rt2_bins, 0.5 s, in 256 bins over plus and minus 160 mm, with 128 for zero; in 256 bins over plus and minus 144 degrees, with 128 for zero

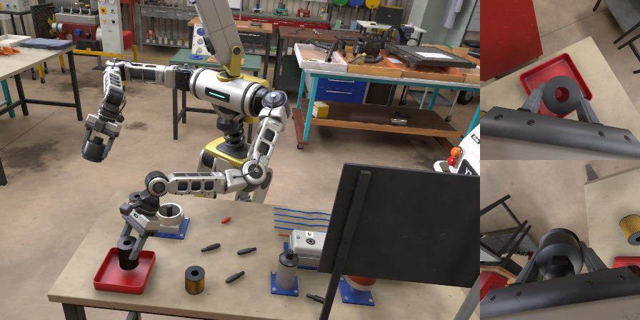R 478 -260 191, 46 -5 -88, -44 85 -28, 69. L 652 140 88, 50 -7 -86, -14 -99 0, 54. Base. Camera 1097 807 822, -72 -50 -49, -60 80 7

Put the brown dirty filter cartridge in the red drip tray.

0 128 128 128 128 128 128 118 128 128 108 128 128 128 73 128 128 128
